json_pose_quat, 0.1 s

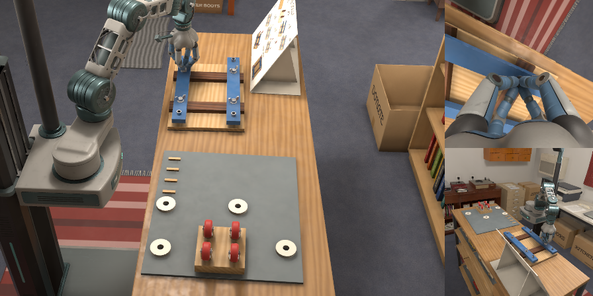R 342 560 82, 0 0 -100, 32 95 0, 6, tips 0 -13 157, 14 0 157, 0 12 156, -14 0 157. Base. Camera 515 -1280 1308, -1 75 -67, 100 3 2
{"arm": {"position": [0.342, 0.560, 0.082], "rotation": [0.000, -0.161, -0.987, 0.000], "gripper": 0.006, "thumb": [0.000, -0.013, 0.157], "index": [0.014, 0.000, 0.157], "middle": [0.000, 0.012, 0.156], "ring": [-0.014, 0.000, 0.157]}, "base": [0.000, 0.000, 0.000]}

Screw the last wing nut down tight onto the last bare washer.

{"arm": {"position": [0.342, 0.561, 0.081], "rotation": [0.000, -0.363, -0.932, 0.000], "gripper": 0.000, "thumb": [0.000, -0.010, 0.155], "index": [0.010, -0.001, 0.155], "middle": [-0.001, 0.011, 0.155], "ring": [-0.010, -0.001, 0.155]}}
